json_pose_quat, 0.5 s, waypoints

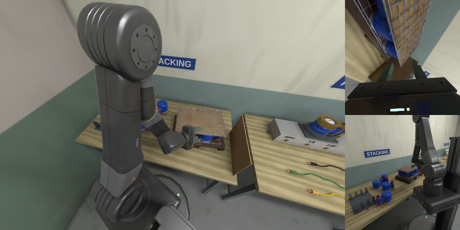R -36 -419 202, -26 -83 -50, 33 -56 76, 52. Base. Head -53 49. Camera -124 -65 751, 39 -52 -76, -80 -60 0
{"arm": {"position": [-0.036, -0.419, 0.202], "rotation": [0.460, 0.862, 0.084, -0.198], "gripper": 0.052}, "base": [0.000, 0.000, 0.000], "head": [-0.925, 0.856]}

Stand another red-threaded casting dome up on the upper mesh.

{"arm": {"position": [0.018, -0.415, 0.236], "rotation": [0.469, 0.871, -0.016, -0.146], "gripper": 0.092}}
